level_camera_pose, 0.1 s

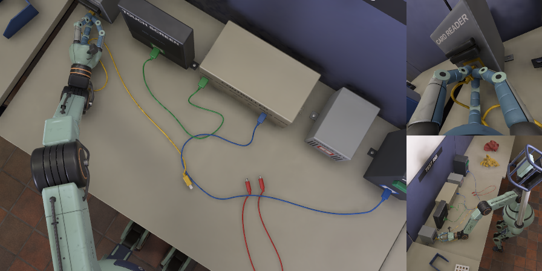R -327 1133 475, 16 4 99, 45 89 -10, 4, tips 0 -13 146, 2 2 144, -11 9 145. Base. Camera 1184, 0 99 11, 100 0 0
R418783369516504599545589490004t500500500i500500500m500500500 B500500500

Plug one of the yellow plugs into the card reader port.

R419783370515503599544589490014t500520488i478487482m523484482
